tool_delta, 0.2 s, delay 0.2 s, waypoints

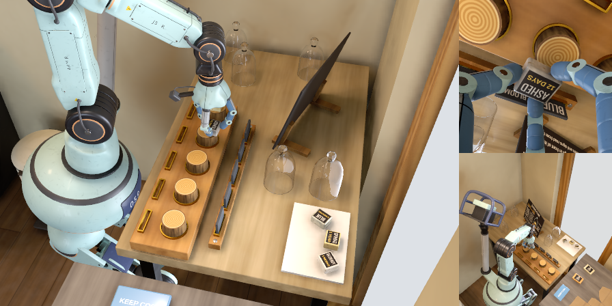R -40 902 963, 1 100 -1, 31 1 95, 34, tips 0 -23 146, 23 13 146, -23 13 146. Base. Camera 1013, 0 72 69, 100 0 0

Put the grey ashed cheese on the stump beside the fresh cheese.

R521517507498502492485t500506498i489496496m511496496 B500500500
